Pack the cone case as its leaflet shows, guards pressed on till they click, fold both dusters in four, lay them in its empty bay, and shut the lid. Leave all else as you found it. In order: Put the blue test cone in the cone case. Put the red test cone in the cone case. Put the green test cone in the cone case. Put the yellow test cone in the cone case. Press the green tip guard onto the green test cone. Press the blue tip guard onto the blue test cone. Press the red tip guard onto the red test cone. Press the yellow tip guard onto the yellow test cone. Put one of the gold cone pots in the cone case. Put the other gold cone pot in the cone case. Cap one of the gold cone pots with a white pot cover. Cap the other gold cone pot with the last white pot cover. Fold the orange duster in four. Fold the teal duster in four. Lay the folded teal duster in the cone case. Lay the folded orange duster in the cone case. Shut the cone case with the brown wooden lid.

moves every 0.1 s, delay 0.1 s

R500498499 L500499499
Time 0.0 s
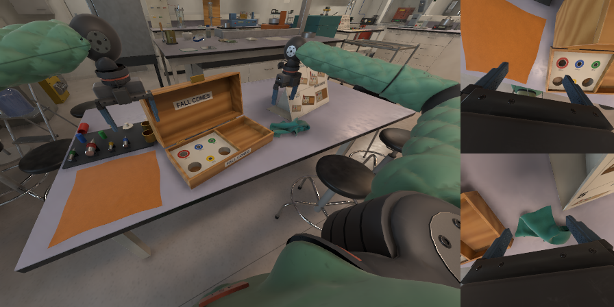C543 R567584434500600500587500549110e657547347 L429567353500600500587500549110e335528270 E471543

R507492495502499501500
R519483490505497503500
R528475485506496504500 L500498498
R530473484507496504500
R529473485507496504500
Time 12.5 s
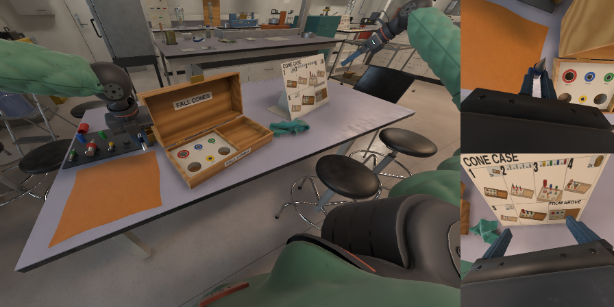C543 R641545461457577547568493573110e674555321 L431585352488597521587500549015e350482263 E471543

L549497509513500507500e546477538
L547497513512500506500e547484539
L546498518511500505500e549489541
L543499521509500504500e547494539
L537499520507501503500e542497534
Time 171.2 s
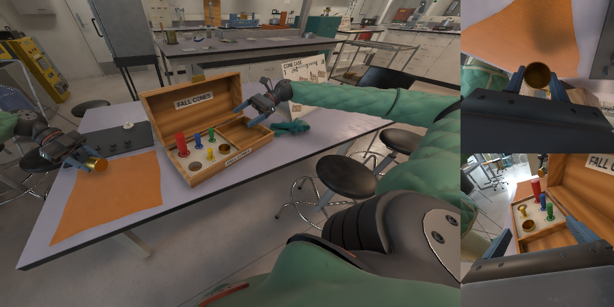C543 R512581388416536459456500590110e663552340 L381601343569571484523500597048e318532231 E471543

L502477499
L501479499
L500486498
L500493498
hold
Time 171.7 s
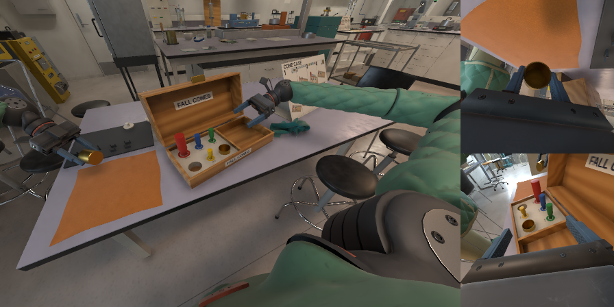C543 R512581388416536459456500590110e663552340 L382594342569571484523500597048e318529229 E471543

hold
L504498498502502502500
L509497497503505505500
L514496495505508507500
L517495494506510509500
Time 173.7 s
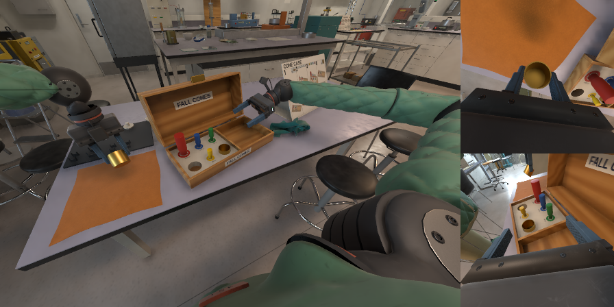C543 R512581388416536459456500590110e663552340 L414588337509600495579496561048e331502245 E471543

L521496498510511506500e510489512
L522496498510511506500
L522497499511510505500
L522497499511510505500
L522497499512510504500
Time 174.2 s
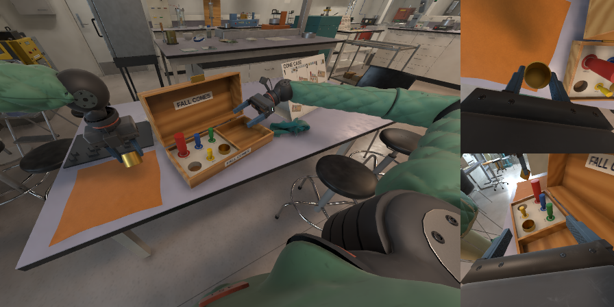C543 R512581388416536459456500590110e663552340 L425587337498599513590496544048e335496249 E471543

L522497500512510504500
L522498500512511504500
L523498499511511504500e511492514
L524498499512510504500
L524497500512510504500
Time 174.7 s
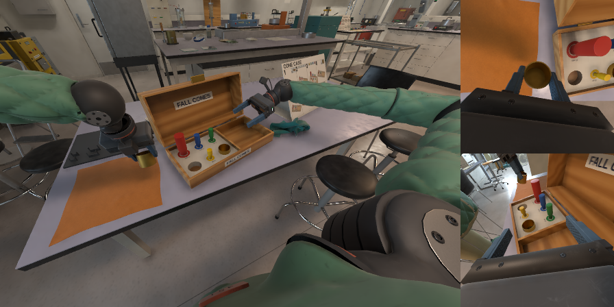C543 R512581388416536459456500590110e663552341 L437586337495594534596495526048e340492254 E471543

L524498501512510504500
L525498502512510503500
L527499503512511503500e513500522
L529501505512511503500e514502525
L530502508512510502500e515506529
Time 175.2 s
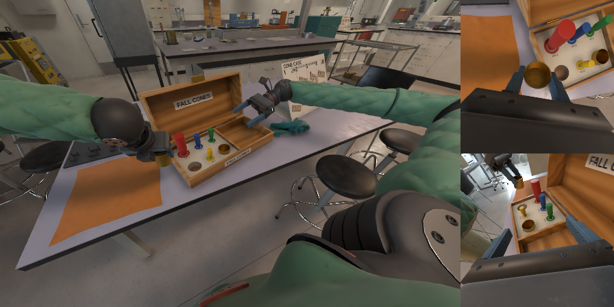C543 R512581388416536459456500590110e662552341 L451586339497585553600499507048e346491264 E471543

L534505512513510500500e515513533
L535507515513510500500
L533515515511509499500
L528519513509507499500e514527536
L517522507506504500500
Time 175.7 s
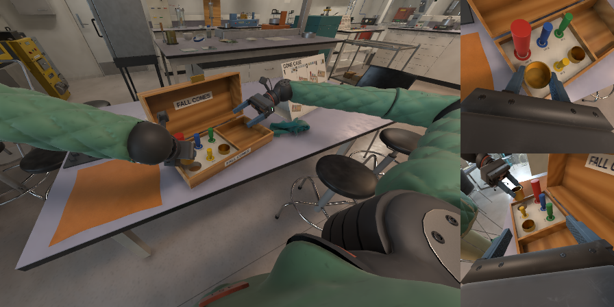C543 R512581388416536459456500590110e662552340 L467593347507573568600499491048e353499281 E471543

L508520502503501500500
L502513499
hold
hold
hold
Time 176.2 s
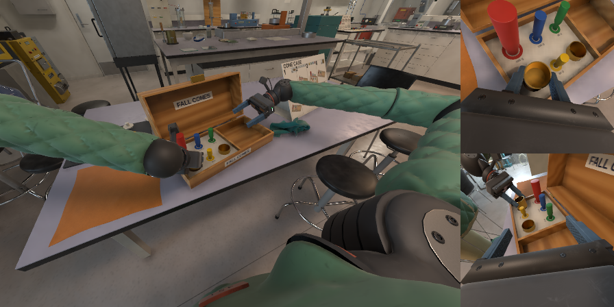C543 R512581388416536459456500590110e662552340 L469599348508571570599499490048e354505286 E471543

L499499498499500501500
L499500498497500501500
L499500498497500501500
L499500498497500500500
L499500497497500500500
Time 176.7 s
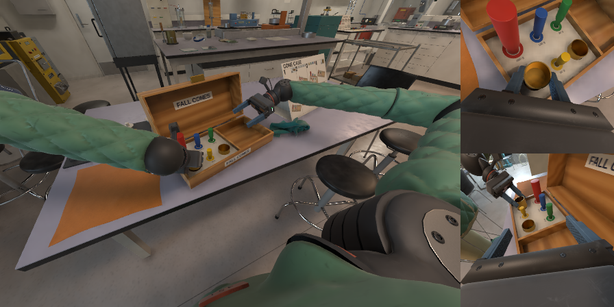C543 R512581388416536459456500590110e662552340 L469600347507574567599500490048e355504286 E471543

L499499497497500500500
L499499498498500501500
hold
hold
hold
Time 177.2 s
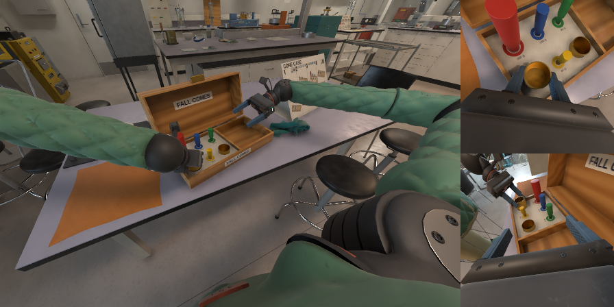C543 R512581388416536459456500590110e662552340 L469600347506576565599500490048e355503285 E471543

L500500498
L500501498
L500502498e502503504
L500503499e502503504
Le503503504
hold
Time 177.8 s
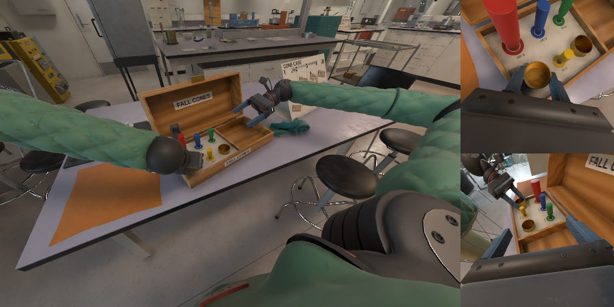C543 R512581388416536459456500590110e662552340 L469602347506576565599500490048e356503286 E471543

hold
hold
L500501499
L500504499
L500505499
L500505498
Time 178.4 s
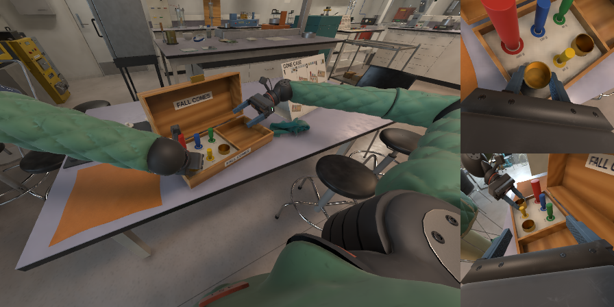C543 R512581388416536459456500590110e662552340 L469603347506576565599500490048e356505287 E471543

hold
hold
hold
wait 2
L499499499500500500510
hold
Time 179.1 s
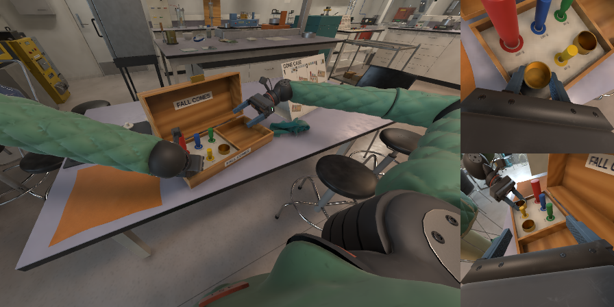C543 R512581388416536459456500590110e662552340 L469605347506576565599500490048e356506288 E471543

hold
hold
L500497499
L500490498
L499482496e500488493
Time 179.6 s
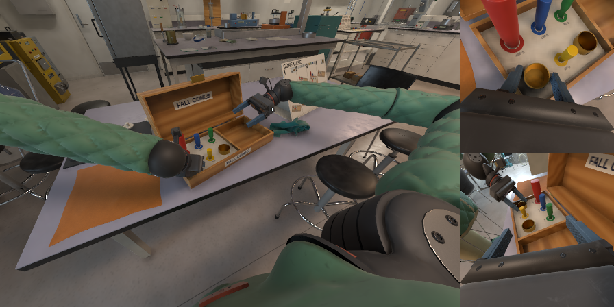C543 R512581388416536459456500590110e662552340 L469603347506576565599500490058e355505287 E471543

L499478494e500484491
L499479495e500486491
L499486497e500492495
Le500498499
L500498499
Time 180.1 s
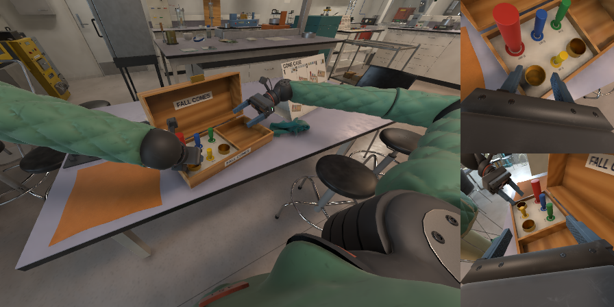C543 R512581388416536459456500590110e662552341 L469596345506576565599500490058e355499283 E471543

hold
hold
hold
L493490495496502500500
L484481492492504501500
L472473490488506502500
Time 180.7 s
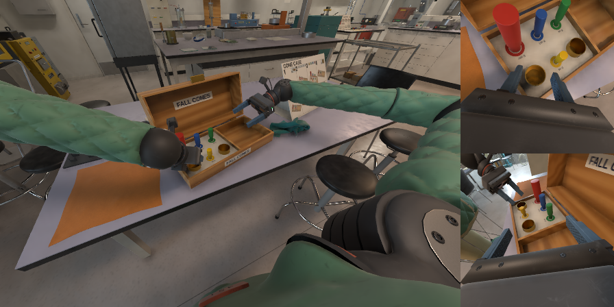C543 R512581388416536459456500590110e662552340 L467594344507578562599500488058e353494277 E471543

L464472489486508502495
L458477492486509502500e477483451
L453485494487510503490e476495456
L449492497489511504500e475506462
L448495498490511504497e476514467
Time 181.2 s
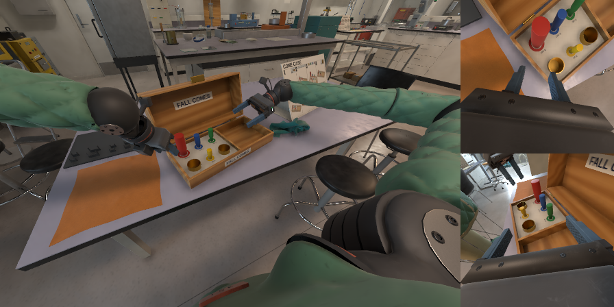C543 R512581388416536459456500590110e662552341 L447583341511590541596500473048e341488252 E471543

L448496502490510504500e479517474
L451497507491510504500e484518484
L453498516492510504500e489517495
L456499523493510504497e494515504
L459502529494509504500e498514513
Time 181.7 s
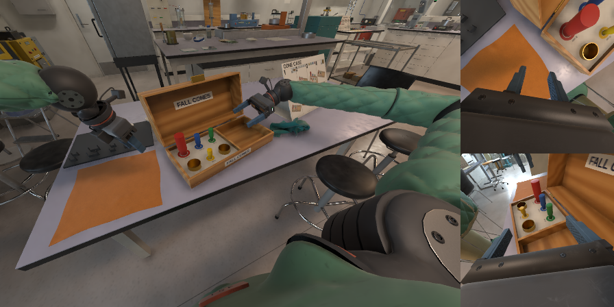C543 R512581389416536459456500590110e663552341 L422582345512596524590500456042e333496242 E471543

L462503533495509504500e501513519
L464503536495509504500e504511524
L465503537496508504500e506512527
L466503537496508504500e507512528
L467503538496508504500e509512530
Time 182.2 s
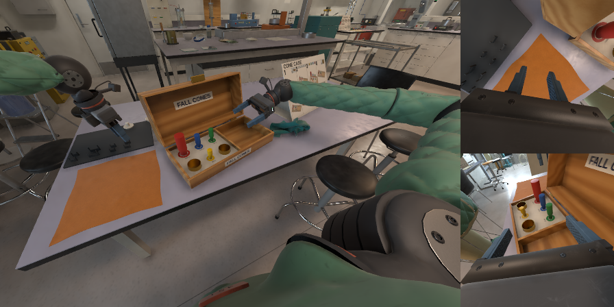C543 R512581388416536459456500590110e663552340 L402584363509599513582501442042e334501251 E471543

L467503539497508503500e511512532
L468503539497508503500e512512533
L468503538497508504500e513513534
L469504538497507504500e515514536
L469506540497507504500e517516538
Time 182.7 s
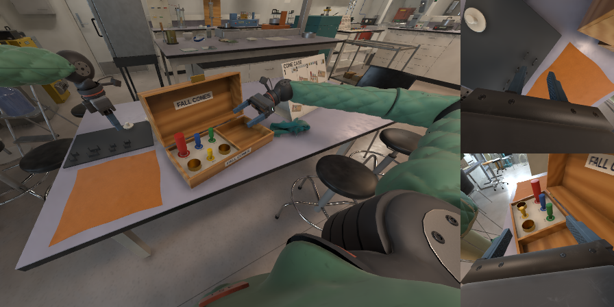C543 R512581388416536459456500590110e663552340 L386587383505600505572500431042e339506266 E471543

L470507541497507503500e519518539
L474510542498506503500e522521542
L477513543499504502500e524523542
L483518543e526526544
L487520542e527528543
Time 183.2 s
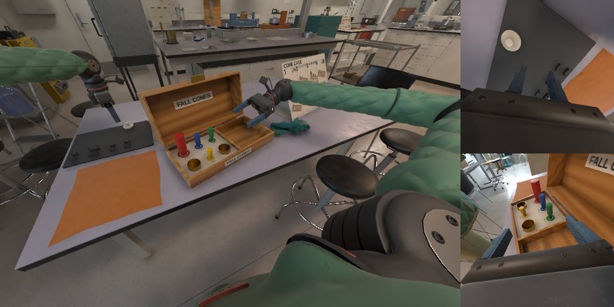C543 R512581388416536459456500590110e663552340 L372592405501600499565499424042e349515284 E471543

L491519536
L493514529
L496507515
L498501505
L499498499501500501500
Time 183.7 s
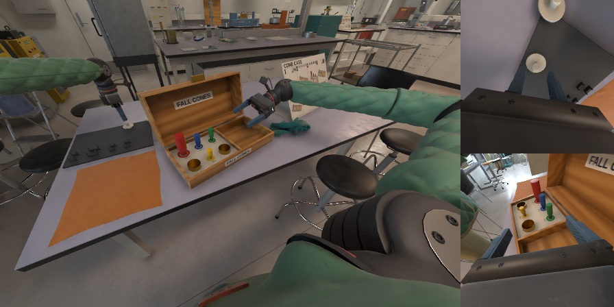C543 R512581388416536459456500590110e663552339 L368600419501600499565499424042e355523294 E471543

hold
L500501499500500500496
L500508500500500500500
L500515500500500501494
L500519499e507514511
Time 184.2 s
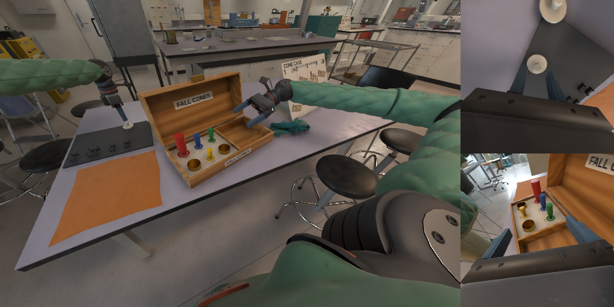C543 R512581388416536459456500590110e663552340 L368602420500600500564500423034e356525295 E471543

L500518499e507513510
L500513499
L500508499
L500505499
L500504499
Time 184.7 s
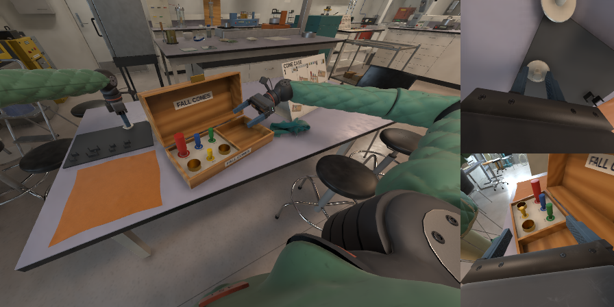C543 R512581388416536459456500590110e663552340 L368610420500600500564500424034e356528296 E471543

hold
hold
L500500498501500500466
hold
hold
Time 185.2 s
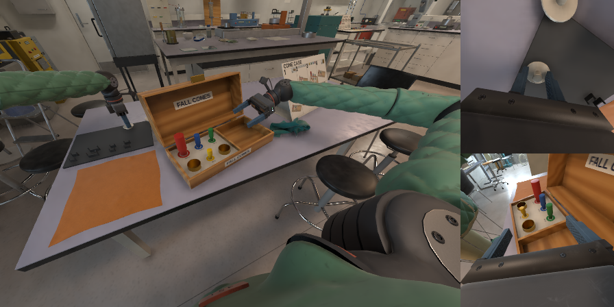C543 R512581388416536459456500590110e663552340 L368611420500600500564501424033e355528295 E471543

hold
hold
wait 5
L500490498
L501477497
L503464493e504486500
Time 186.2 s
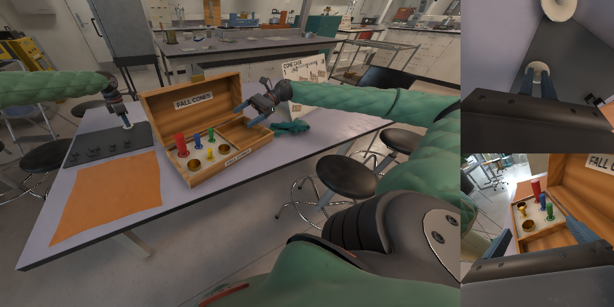C543 R512581388416536459456500590110e663552340 L368609420500600500564501424016e355526294 E471543

L506460486e501481496
L511464475e494480488
L515475465e487483480
L518486459e485486478
L519489457e486487479
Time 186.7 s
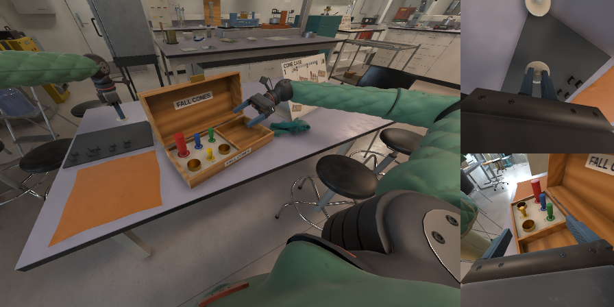C543 R512581388416536459456500590110e663552340 L373594409499600501564501424016e349514283 E471543

L520491457e487490479
L520493456e487492479
L520494455e488492479
L519494456499500500500e489492480
L520494456e490493480
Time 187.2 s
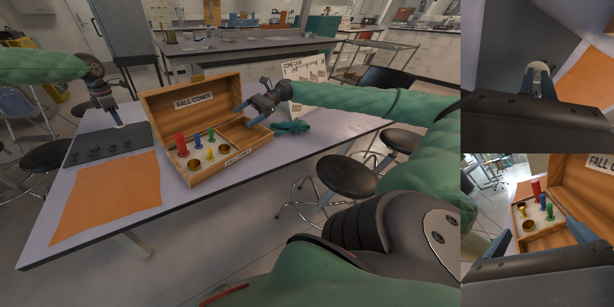C543 R512581388416536459456500590110e663552340 L384590387499600501564501424016e341506269 E471543

L520494457e491493481
L521495456e492493481
L521495456e493494482
L522495458e494495484
L524495459e496494487
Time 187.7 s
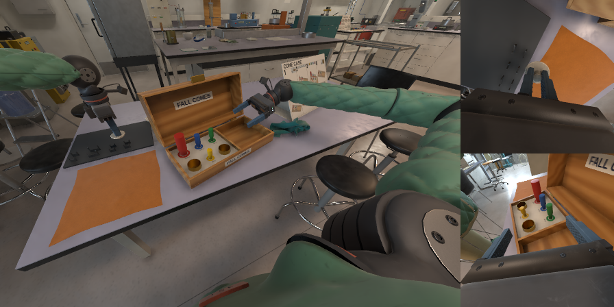C543 R512581388416536459456500590110e663552340 L395588366499600501564501424016e336501256 E471543

L528495461e498493490
L530496463e500494494
L533496466e502494498
L536497469e505493504
L540498474e509492511
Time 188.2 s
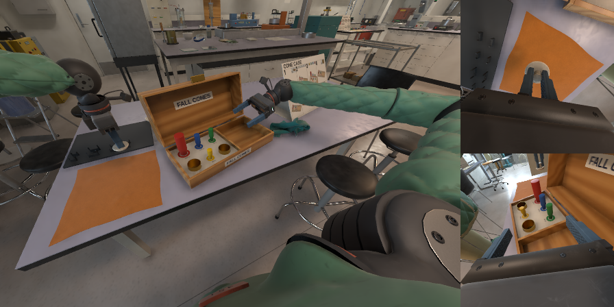C543 R512581388416536459456500590110e663552340 L410586348499600501565501424016e336496251 E471543

L541498479e512492516
L544499480e515492520
L544499481e515492521
L544499483e519492525
L544499488e521492528
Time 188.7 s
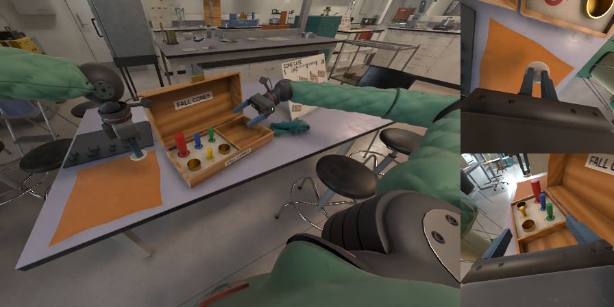C543 R512581388416536459456500590110e663552340 L432586338499600500564501424016e344490259 E471543

L546499494e526493533
L546499501e529494537
L545499509e531496539
L543499515e533498539
L542499518e534500538
